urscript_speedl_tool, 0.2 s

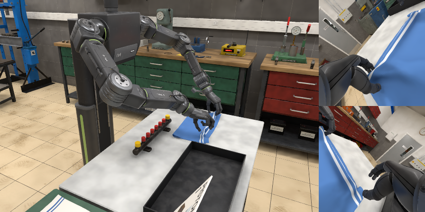R 212 535 991, 29 96 0, 96 -29 1, 37, tips 13 15 104, 20 64 105, 5 64 105, -8 34 55, -18 33 50. L 309 580 1259, 5 100 -5, -71 7 70, 36, tips 13 -15 105, 20 -63 106, 5 -64 105, -8 -34 55, -18 -33 50. Base. Camera 603, 0 40 92, 100 -1 0

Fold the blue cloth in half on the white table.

speedl(in_tool([0.000, 0.000, 0.000, 0.00, 0.00, 0.00]), a=5) # right
rq_move(138) # right
set_thumb([0.000, 0.000, 0.000]) # right
set_index([0.000, 0.000, 0.000]) # right
set_middle([0.000, 0.000, 0.000]) # right
set_ring([0.000, 0.000, 0.000]) # right
set_little([0.000, 0.000, 0.000]) # right
speedl(in_tool([0.000, 0.000, 0.000, 0.00, 0.00, 0.00]), a=5) # left
rq_move(172) # left
set_thumb([0.000, -0.010, 0.000]) # left
set_index([0.000, 0.010, 0.000]) # left
set_middle([0.000, 0.016, -0.004]) # left
set_ring([0.000, 0.000, 0.000]) # left
set_little([0.000, 0.000, 0.000]) # left
set_base([0.000, 0.000, 0.00])
